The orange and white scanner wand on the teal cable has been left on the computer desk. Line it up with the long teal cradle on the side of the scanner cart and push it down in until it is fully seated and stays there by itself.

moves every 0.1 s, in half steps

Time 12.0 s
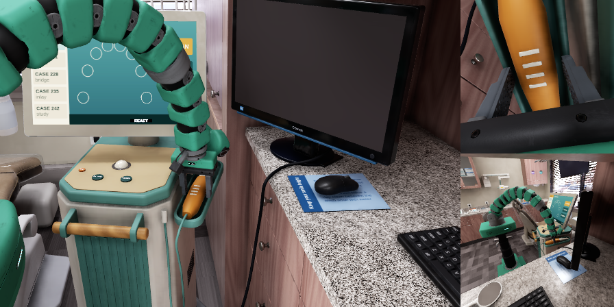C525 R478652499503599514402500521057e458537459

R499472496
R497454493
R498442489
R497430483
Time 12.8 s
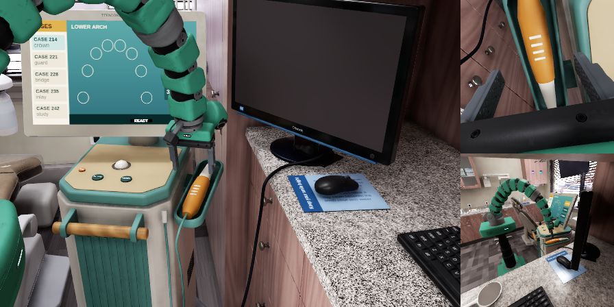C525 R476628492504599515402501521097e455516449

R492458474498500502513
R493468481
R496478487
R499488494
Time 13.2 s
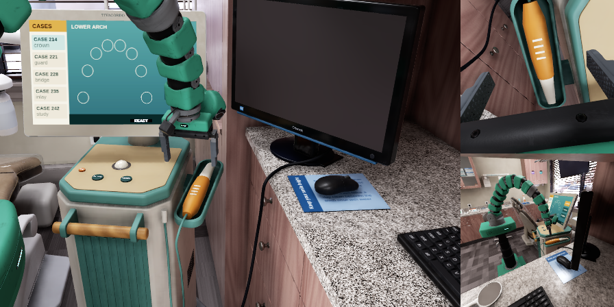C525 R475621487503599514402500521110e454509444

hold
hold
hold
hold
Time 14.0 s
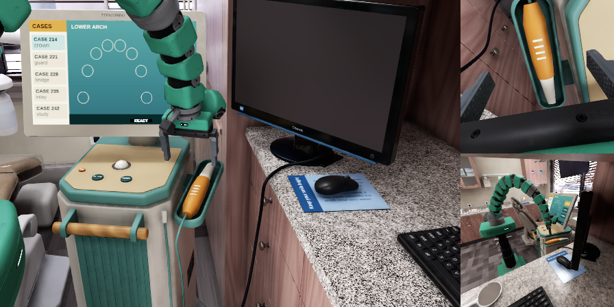C525 R475621487503599514402500521110e454509444

done
